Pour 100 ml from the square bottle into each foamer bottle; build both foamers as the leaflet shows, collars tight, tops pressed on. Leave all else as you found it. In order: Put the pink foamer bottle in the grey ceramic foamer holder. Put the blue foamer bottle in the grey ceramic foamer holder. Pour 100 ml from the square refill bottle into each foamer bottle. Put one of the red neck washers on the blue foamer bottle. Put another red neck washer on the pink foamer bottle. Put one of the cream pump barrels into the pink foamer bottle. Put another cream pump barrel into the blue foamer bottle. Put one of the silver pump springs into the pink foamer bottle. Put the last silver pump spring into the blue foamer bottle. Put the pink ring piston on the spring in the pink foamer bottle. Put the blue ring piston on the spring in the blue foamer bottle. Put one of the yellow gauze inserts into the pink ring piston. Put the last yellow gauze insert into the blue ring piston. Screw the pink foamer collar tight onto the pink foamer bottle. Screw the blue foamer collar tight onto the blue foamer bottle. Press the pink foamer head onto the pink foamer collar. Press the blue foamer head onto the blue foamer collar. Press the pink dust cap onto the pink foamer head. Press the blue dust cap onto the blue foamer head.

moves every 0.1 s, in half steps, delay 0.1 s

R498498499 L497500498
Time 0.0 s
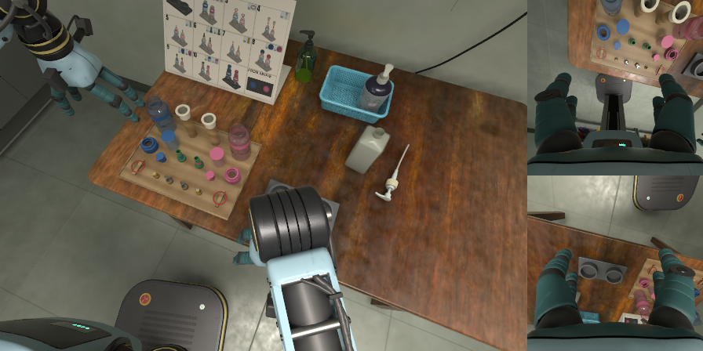C565 R508619266500600500401500510111t519434631i519566631m481566631r481434631e519579192 L423604334500600500599500489111t519566631i519434631m481434631r481566631e378577278

R497496498 L497496498e502498501
R497486498e502488501 L497486498e502490501
R497472498e500474500 L497472498e500474500
R498456499e502458501 L498458496e502460501
R498444499e500448503 L498444496e507454500
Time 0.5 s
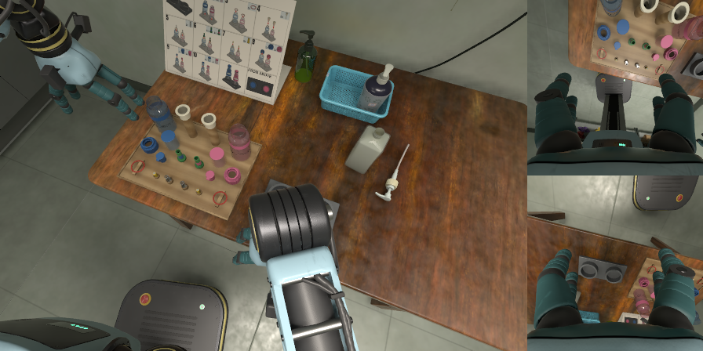C565 R507617266500600500401500510111t519434631i519566631m481566631r481434631e519576192 L423601334500600500599500489111t519566631i519434631m481434631r481566631e378573278

R498432499e500442503 L497432498e520462500
R497432498e499442502 L497432498e522462501
R497434498e499442502 L497436498e519462502
R498440499e499444502 L497442498e507454500
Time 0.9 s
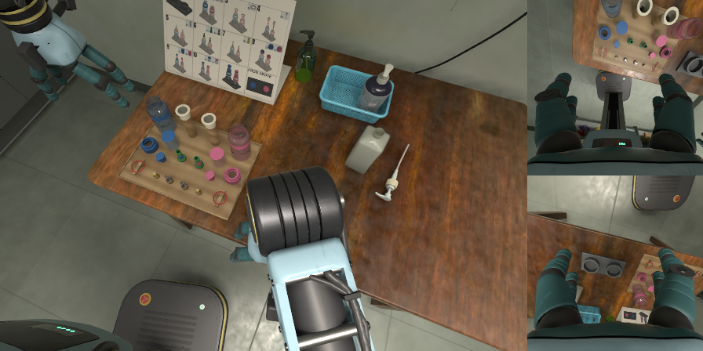C565 R508606266500600500401500510111t519434631i519566631m481566631r481434631e519566192 L423590334500600500599500489111t519566631i519434631m481434631r481566631e380566278

R498442499e500444500 L497444498e503448500
R498444499e502444501 L497446498e497442500
R497442498e500444500 L497444498e500442500
R497442498e502444501 L496442495e500444500
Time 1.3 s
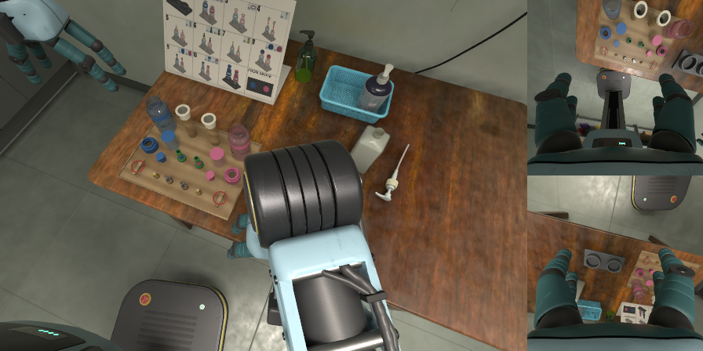C565 R508596266500600500401500510111t519434631i519566631m481566631r481434631e519556192 L423580334500600500599500489111t519566631i519434631m481434631r481566631e380556278

R497442498e499444502 L496442495e506450499
R498446499e502448501 L496448495e500448500
R498448499e502450501 L497450498e500450500
R498448499e502448501 L497450498e499448502
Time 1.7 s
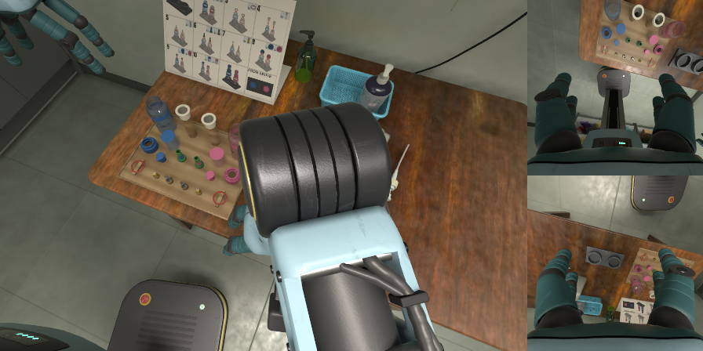C565 R508586266500600500401500510111t519434631i519566631m481566631r481434631e519547192 L423571333500600500599500489111t519566631i519434631m481434631r481566631e380547278

R497452498e500448500 L497452498e492440501
R497460498e501452498 L497460498e480432500
R497474498e501468498 L495474496e483450500
L495488496e491476498
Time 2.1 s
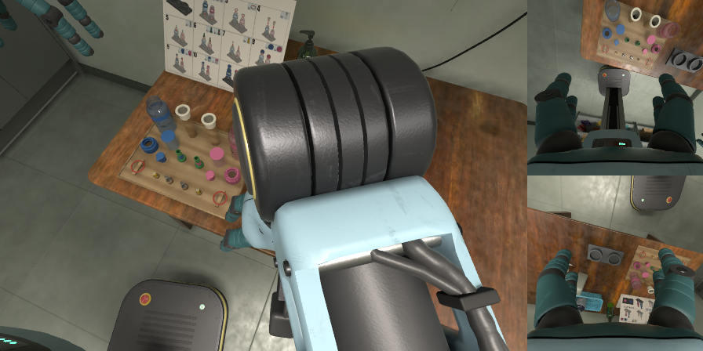C565 R508579266500600500401500510111t519434631i519566631m481566631r481434631e519539192 L423563334500600500599500489111t519566631i519434631m481434631r481566631e378536278

hold
hold
hold
hold
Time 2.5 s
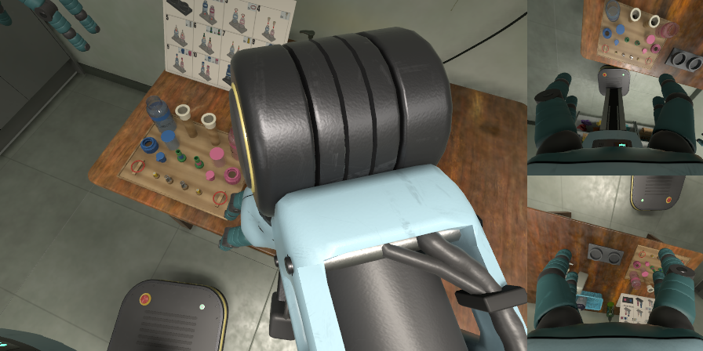C565 R508578266500600500401500510111t519434631i519566631m481566631r481434631e519538192 L423562334500600500599500489111t519566631i519434631m481434631r481566631e378536278

hold
hold
Le498508506
hold
Le493512512
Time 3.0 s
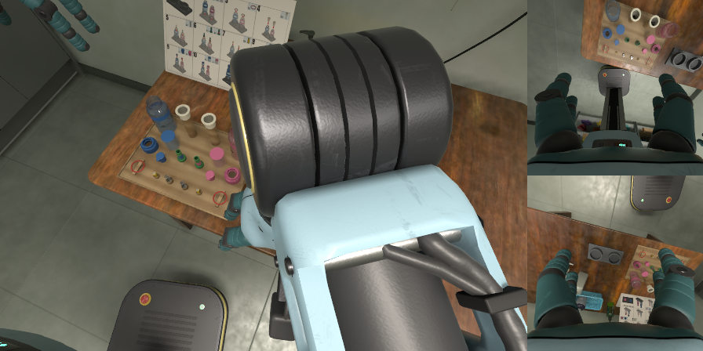C565 R508578266500600500401500510111t519434631i519566631m481566631r481434631e519538192 L423562334500600500599500489111t519566631i519434631m481434631r481566631e377536279

hold
hold
hold
hold
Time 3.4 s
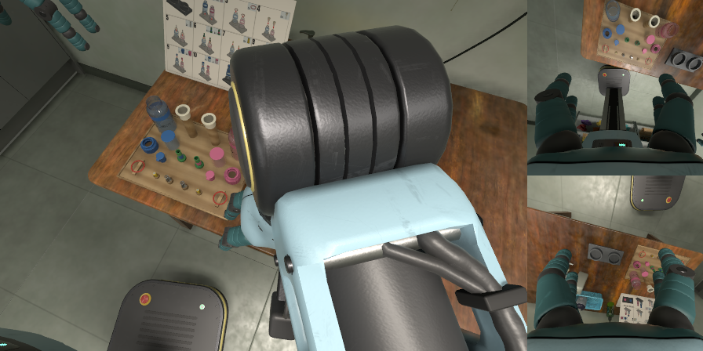C565 R508578266500600500401500510111t519434631i519566631m481566631r481434631e519538192 L423562334500600500599500489111t519566631i519434631m481434631r481566631e376537280

hold
B501497498
B502489494
R500500497 B504478489
B506467483
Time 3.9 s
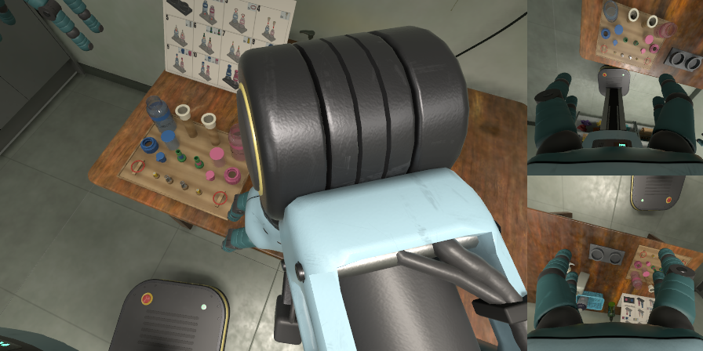C565 R511578265500600500401500512111t519434631i519566631m481566631r481434631e523538190 L427562334501600500599499488111t519566631i519434631m481434631r481566631e382537281

B508458478
B510451474
B511445471
B511441469
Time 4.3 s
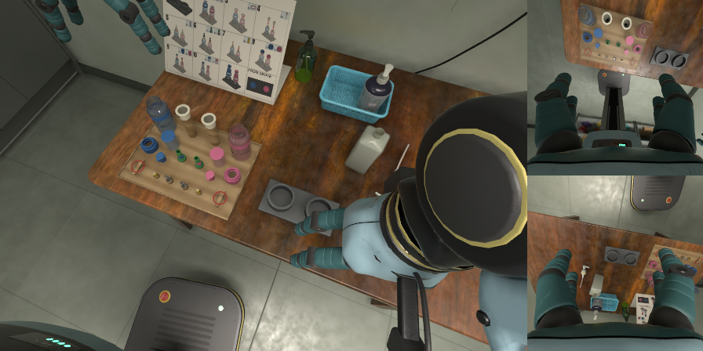C565 R536578258500600500402500519111t519434631i519566631m481566631r481434631e541538183 L457562333500600500598500481111t519566631i519434631m481434631r481566631e407537283

B510439468
B510440468
B511442469
B510446472
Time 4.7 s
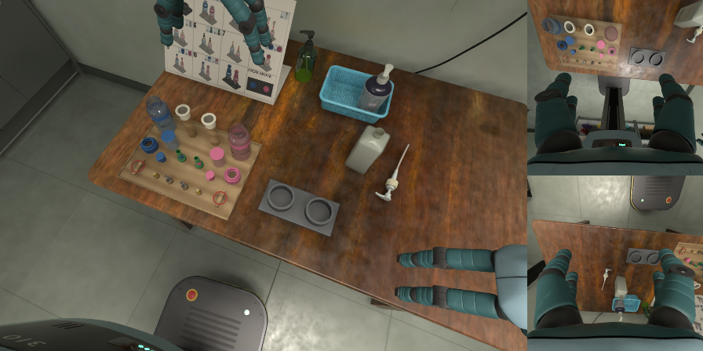C565 R565578247500600500404500528111t519434631i519566631m481566631r481434631e563538172 L494562329500600500596500472111t519566631i519434631m481434631r481566631e438537284

B509451475
B508459479
B506469483
B504480489
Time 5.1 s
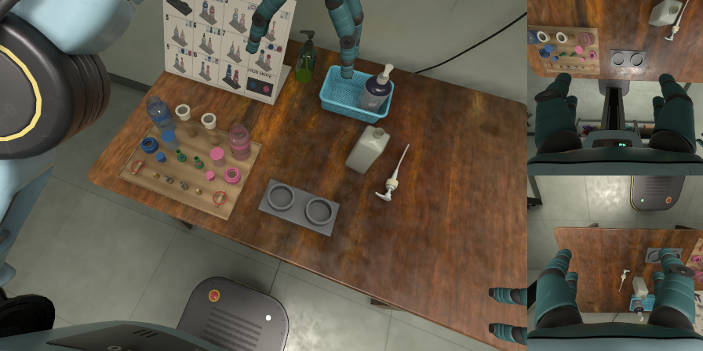C565 R586578238499600500406500533111t519434631i519566631m481566631r481434631e578538164 L519562325499600500594501466111t519566631i519434631m481434631r481566631e460537283

B502490495
hold
hold
hold
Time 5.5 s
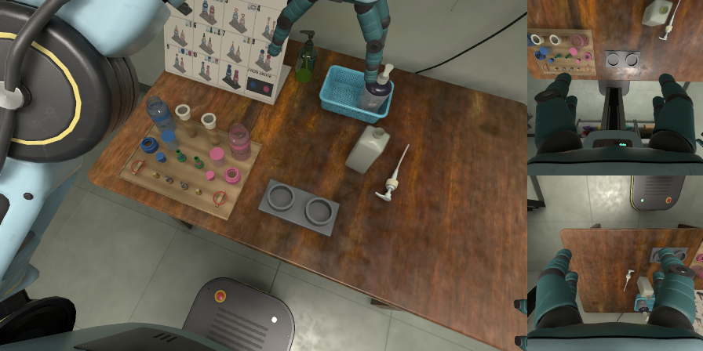C565 R587578237500600500406500534111t519434631i519566631m481566631r481434631e580538162 L521562324500600500594500465111t519566631i519434631m481434631r481566631e464537283

hold
hold
hold
hold
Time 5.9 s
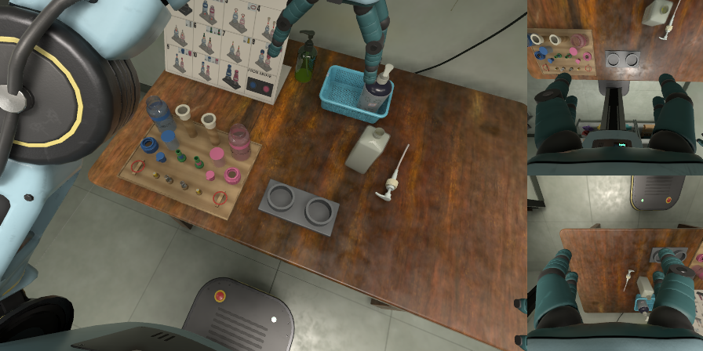C565 R588578237500600500406500534111t519434631i519566631m481566631r481434631e581538162 L522562324500600500594500465111t519566631i519434631m481434631r481566631e464537283

hold
hold
hold
hold
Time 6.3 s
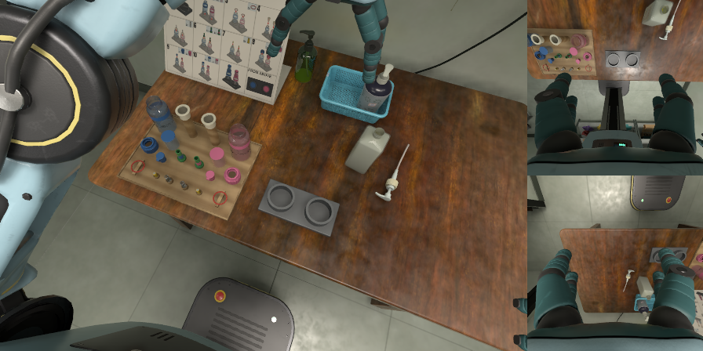C565 R588578237500600500406500534111t519434631i519566631m481566631r481434631e581538162 L522562324500600500594500465111t519566631i519434631m481434631r481566631e464537283

E505502
E525512
E556527
E592545
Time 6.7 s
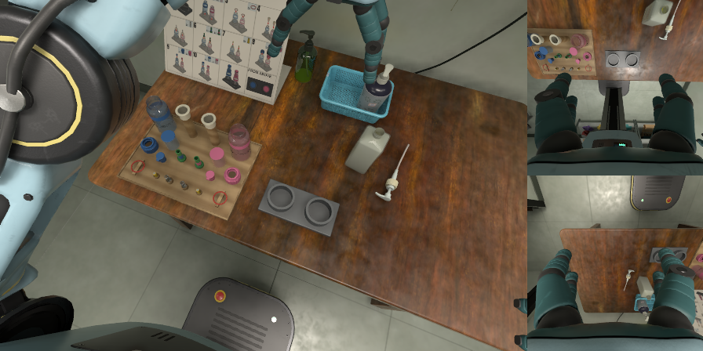C565 R588578237500600500406500534111t519434631i519566631m481566631r481434631e581538162 L522562324500600500594500465111t519566631i519434631m481434631r481566631e464537283

E620559
E635566
E634565
E616556
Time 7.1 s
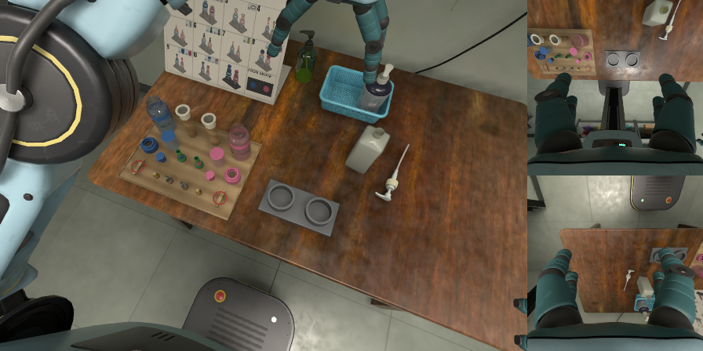C565 R588578237500600500406500534111t519434631i519566631m481566631r481434631e581538162 L522562324500600500594500465111t519566631i519434631m481434631r481566631e464537283

E584541
hold
hold
hold
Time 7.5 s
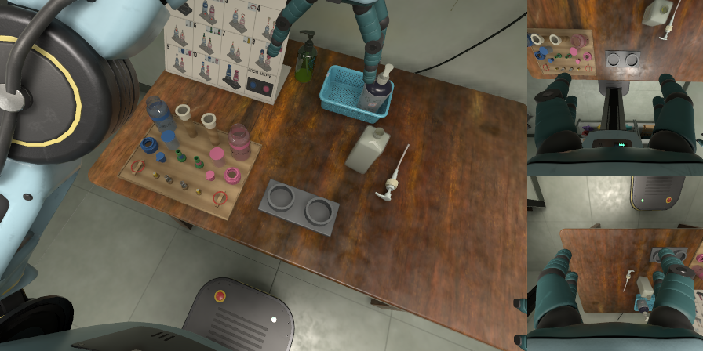C565 R588578237500600500406500534111t519434631i519566631m481566631r481434631e581538162 L522562324500600500594500465111t519566631i519434631m481434631r481566631e464537283

hold
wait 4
R499502504502504499500
R506510513503512497500e514508510
R513520528506524494500e524514518
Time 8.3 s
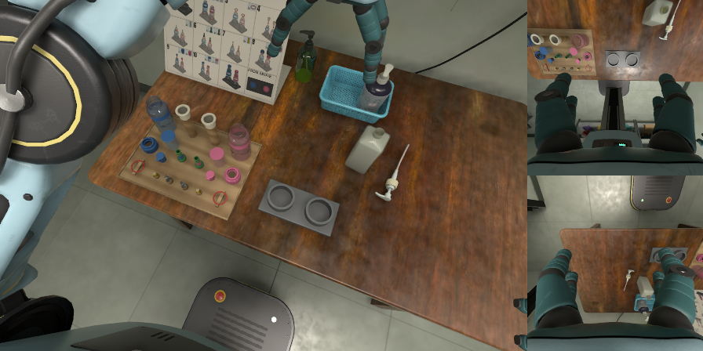C565 R588578238500600500406500535111t519434631i519566631m481566631r481434631e581538163 L522562324500600500594500465111t519566631i519434631m481434631r481566631e464537283

R519532542510536493500e535524525
R524542558515548493500e543532531
R528552571521558494500e551544537
R528560584528568496500e555554542
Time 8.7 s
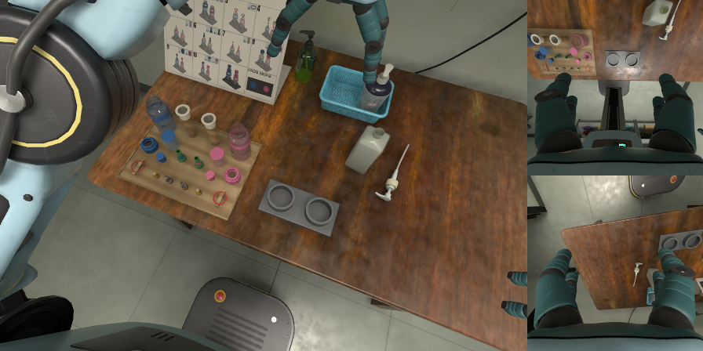C565 R592584245504600505416500555111t519434631i519566631m481566631r481434631e588543168 L522562324500600500594500465111t519566631i519434631m481434631r481566631e464537283

R525566597535576500500e555566544
R520572607542584506500e554578548
R513576613548592515500e551592549
R504576618553598524500e546604547
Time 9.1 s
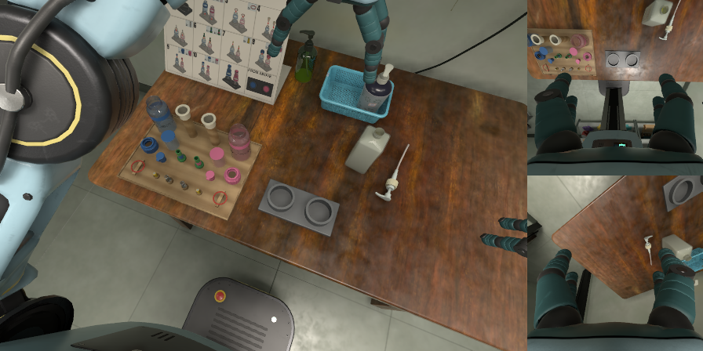C565 R597596262509597521449486585111t519434631i519566631m481566631r481434631e597555176 L522562324500600500594500465111t519566631i519434631m481434631r481566631e464537283

R496574618559600534500e536614543
R487570617561602544500e524620539
R481564610565602556500e510622534
R477558603563600564500e500622529
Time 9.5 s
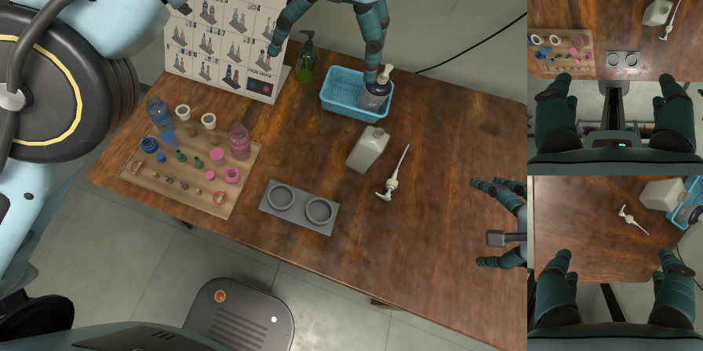C565 R596610285509586549518450584111t519434631i519566631m481566631r481434631e602576183 L522562324500600500594500465111t519566631i519434631m481434631r481566631e464537283

R475552591561596571500e489620520
R476542578561590576500e479616513
R477536563557582577500e470610505
R479530548552574576500e462602499
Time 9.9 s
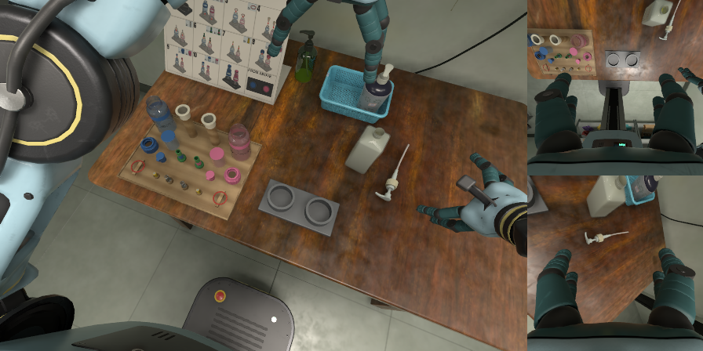C565 R593617299508572569572447546111t519434631i519566631m481566631r481434631e599595186 L522562324500600500594500465111t519566631i519434631m481434631r481566631e464537283

R484526536547564571500e459592496
R487520527541556567500e458580494
R489516518536546558500e460566493
R491512511529536548500e467552493
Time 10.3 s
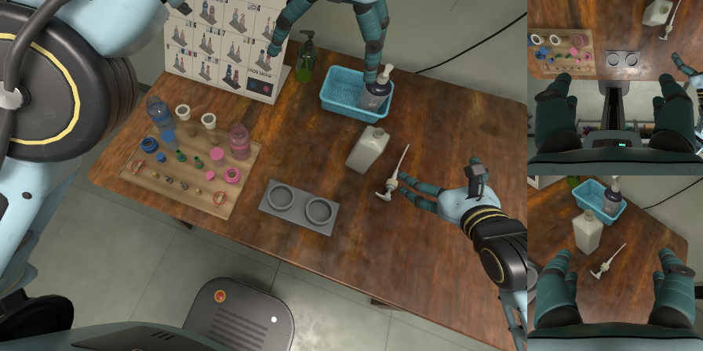C565 R591621305510555583598478503111t519434631i519566631m481566631r481434631e593609185 L522562324500600500594500465111t519566631i519434631m481434631r481566631e464537283

R494508506521526533500e474538495
R497506503513516521500e483524499
R496502501507508510500
hold
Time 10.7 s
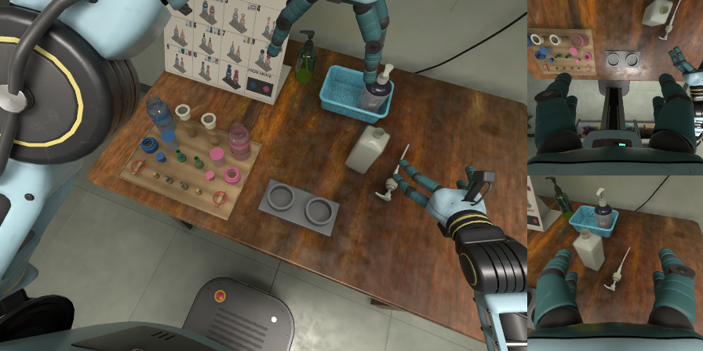C565 R590623307512548587599499487111t519434631i519566631m481566631r481434631e589614185 L522562324500600500594500465111t519566631i519434631m481434631r481566631e464537283

R498498499
R498498499500500500500
hold
R498498499
hold
hold
R495496497
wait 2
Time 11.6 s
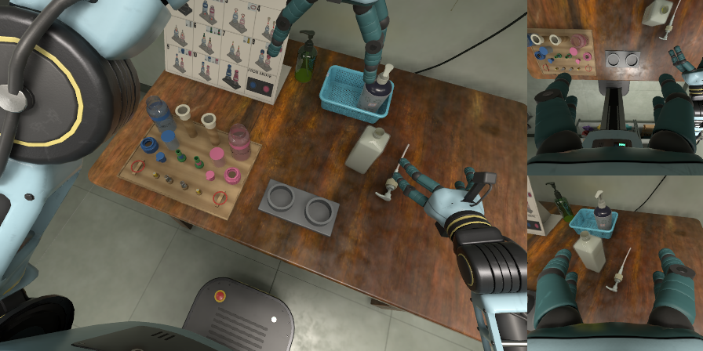C565 R590623307512547587599500486111t519434631i519566631m481566631r481434631e589615184 L522562324500600500594500465111t519566631i519434631m481434631r481566631e464537283

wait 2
L499502496499500498500
L506508492494502494500
L519518486485504486500
L534528475476506476500
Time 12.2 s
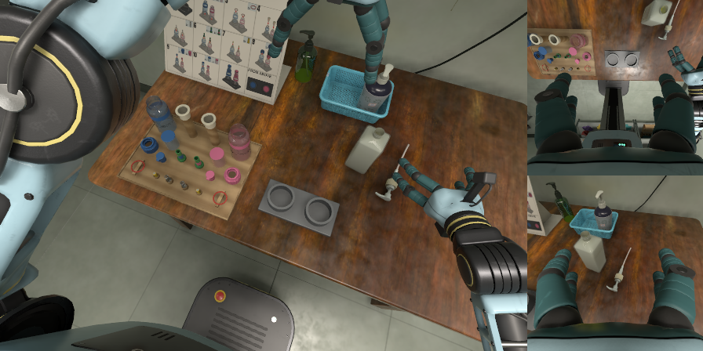C565 R590622307512547587599500486111t519434631i519566631m481566631r481434631e589615184 L523563323502600498594498465111t519566631i519434631m481434631r481566631e464537284

L550534464465506467500
L565534451454504458500e490524530
L578524441440502447500e489532533
L587510430428496440500e483540539
